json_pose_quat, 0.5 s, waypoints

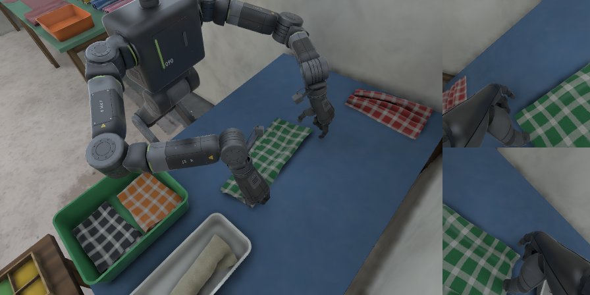R 548 -182 50, -33 -1 -94, 94 2 -33, 51, tips 15 4 125, 15 96 124, 6 44 74, -10 40 66, -21 39 60. L 558 159 47, -33 0 -94, -94 0 33, 51, tips 15 -4 124, 15 -98 124, 6 -44 74, -10 -40 66, -21 -39 60. Base. Camera 778 -454 740, -48 39 -79, 74 66 -12
{"right": {"position": [0.548, -0.182, 0.050], "rotation": [0.115, -0.688, -0.706, 0.120], "gripper": 0.051, "thumb": [0.015, 0.004, 0.125], "index": [0.015, 0.096, 0.124], "middle": [0.006, 0.044, 0.074], "ring": [-0.010, 0.040, 0.066], "little": [-0.021, 0.039, 0.060]}, "left": {"position": [0.558, 0.159, 0.047], "rotation": [0.119, 0.697, -0.697, -0.119], "gripper": 0.051, "thumb": [0.015, -0.004, 0.124], "index": [0.015, -0.098, 0.124], "middle": [0.006, -0.044, 0.074], "ring": [-0.010, -0.040, 0.066], "little": [-0.021, -0.039, 0.060]}, "base": [0.000, 0.000, 0.000]}

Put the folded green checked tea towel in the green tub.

{"right": {"position": [0.547, -0.180, 0.074], "rotation": [0.090, -0.677, -0.724, 0.098], "gripper": 0.048, "thumb": [0.015, 0.005, 0.124], "index": [0.015, 0.089, 0.126], "middle": [0.006, 0.043, 0.074], "ring": [-0.010, 0.041, 0.066], "little": [-0.021, 0.040, 0.059]}, "left": {"position": [0.557, 0.164, 0.070], "rotation": [0.093, 0.701, -0.702, -0.092], "gripper": 0.048, "thumb": [0.015, -0.005, 0.124], "index": [0.015, -0.090, 0.126], "middle": [0.006, -0.043, 0.074], "ring": [-0.010, -0.041, 0.066]}}
